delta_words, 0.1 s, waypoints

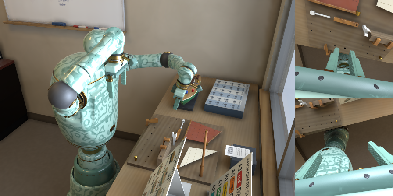R -127 522 986, 0 100 0, -33 0 -95, 110. L 144 745 1203, -20 98 8, -33 1 -94, 23. Base. Camera 1800, 0 50 87, 100 1 0

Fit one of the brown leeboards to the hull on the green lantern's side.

R left 1 away 1 tipaway 0 L left 32 down 54 near 115 tipnear 1 tipleft 1 B500500500
